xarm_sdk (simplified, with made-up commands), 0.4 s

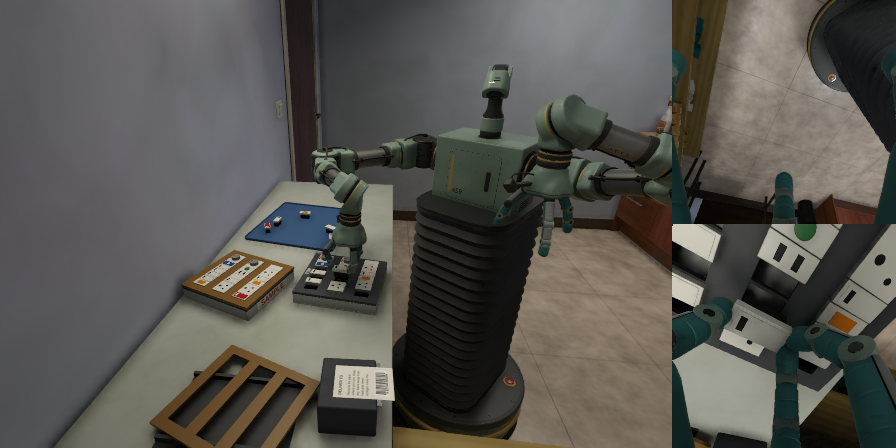R 516 -133 91, 1 -4 -100, -52 86 -4, 28, tips 0 -49 147, 6 7 144, -6 6 144. L 356 280 295, 0 0 -100, 0 -100 0, 142, tips 0 82 147, 71 -41 147, -71 -41 147. Base. Camera 1161 496 658, -62 -65 -43, -72 70 -1
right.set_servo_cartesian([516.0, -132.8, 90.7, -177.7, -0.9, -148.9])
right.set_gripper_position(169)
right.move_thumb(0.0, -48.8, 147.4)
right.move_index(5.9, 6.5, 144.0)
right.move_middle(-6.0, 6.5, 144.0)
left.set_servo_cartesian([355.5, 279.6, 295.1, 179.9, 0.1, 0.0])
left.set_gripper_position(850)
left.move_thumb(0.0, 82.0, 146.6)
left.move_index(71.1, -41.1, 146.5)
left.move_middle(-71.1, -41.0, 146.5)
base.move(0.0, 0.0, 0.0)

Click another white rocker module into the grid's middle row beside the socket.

right.set_servo_cartesian([516.0, -134.7, 90.4, -177.7, -0.9, -148.8])
right.set_gripper_position(79)
right.move_thumb(0.0, -27.0, 143.5)
right.move_index(-4.3, -3.6, 136.0)
right.move_middle(5.0, -4.6, 135.0)
left.set_servo_cartesian([356.0, 280.0, 294.8, 179.9, 0.1, 0.0])
